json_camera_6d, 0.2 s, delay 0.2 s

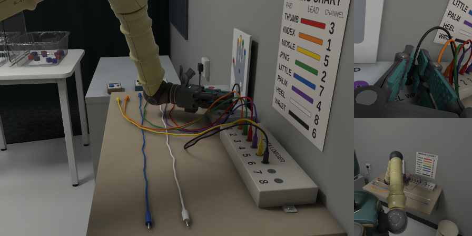R 148 -51 1013, 93 14 -35, -37 36 -85, 10. Base. Camera 1219, 0 -92 -38
{"arm": {"position": [0.148, -0.051, 1.013], "rotation": [-0.006, -0.922, -0.388, -0.373, 0.361, -0.854], "gripper": 0.010}, "base": [0.000, 0.000, 0.000]}

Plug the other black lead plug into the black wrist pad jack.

{"arm": {"position": [0.147, -0.036, 1.020], "rotation": [0.001, -0.923, -0.385, -0.374, 0.357, -0.856], "gripper": 0.000}, "base": [0.000, 0.000, 0.000]}
